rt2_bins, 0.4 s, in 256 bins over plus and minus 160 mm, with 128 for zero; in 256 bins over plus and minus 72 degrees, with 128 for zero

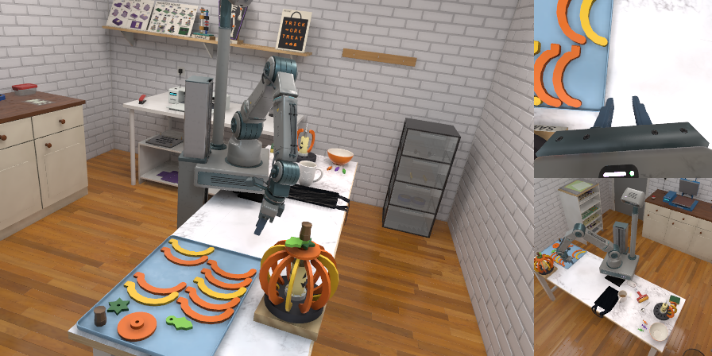R 151 -464 101, -27 13 -95, 8 99 11, 33. Base. Camera 133 -1581 738, 2 92 -38, 99 2 11

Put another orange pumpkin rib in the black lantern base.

0 89 63 113 121 133 111 179 128 128 128
